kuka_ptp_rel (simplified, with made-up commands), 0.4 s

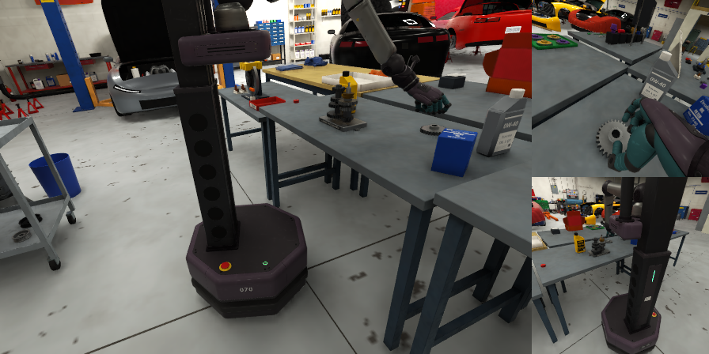R joints -17 83 -18 67 75 -15 2, 739 15 736, 35 19 -92, 60 -80 7, 22, tips 16 21 106, 17 73 107, 6 44 74, -10 40 66, -21 39 60. Torso joints 746. Base. Camera 113 -984 1059, 0 88 -47, 100 -3 -7

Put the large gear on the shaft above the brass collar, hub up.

PTP_REL {A1 1.47, A2 3.83, A3 3.74, A4 -5.63, A5 9.83, A6 -6.70, A7 2.19}
GRIP(23.8)
